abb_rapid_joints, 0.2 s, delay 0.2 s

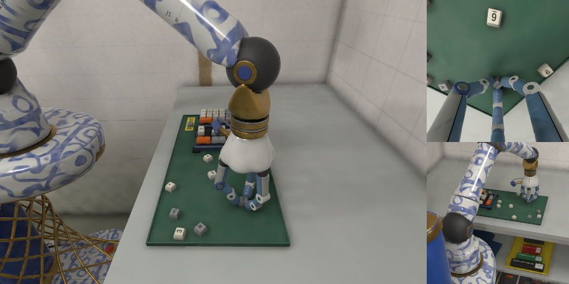R joints 8 49 -13 78 11 55 -28, 594 -153 23, -1 -1 -100, 100 10 -1, 15, tips 0 -16 147, 13 7 147, -13 7 147. Torso joints 496. Base. Camera 554 -497 372, -4 84 -54, 100 3 -3
MoveAbsJ [7.8,48.5,-12.8,78.3,11.1,54.8,-28.4], vmax, fine, tool0;
g_MoveTo 15.0;
Set_thumb [0.0,-16.1,146.8];
Set_index [13.4,7.2,146.7];
Set_middle [-13.2,7.5,147.2];
Set_torso [496.4];
Set_base [0.0,0.0,0.0];

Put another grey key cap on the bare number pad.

MoveAbsJ [7.7,46.8,-13.1,77.8,10.7,57.0,-28.2], vmax, fine, tool0;
g_MoveTo 0.5;
Set_thumb [0.0,-13.8,146.4];
Set_index [8.9,4.9,144.6];
Set_middle [-7.7,4.8,144.7];
